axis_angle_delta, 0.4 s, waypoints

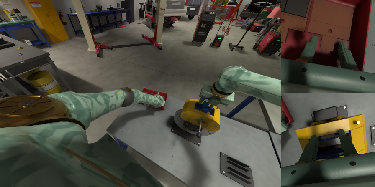R 567 -29 301, 28 4 -96, 13 -99 0, 44. L 639 260 22, 59 18 -79, 30 -95 1, 44. Base. Camera 106 50 696, 56 43 -71, 61 -79 0

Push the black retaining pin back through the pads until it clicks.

right position: 0.0 -0.1 3.0
left position: -0.4 -0.1 2.9
base: 0.0 0.0 0.0
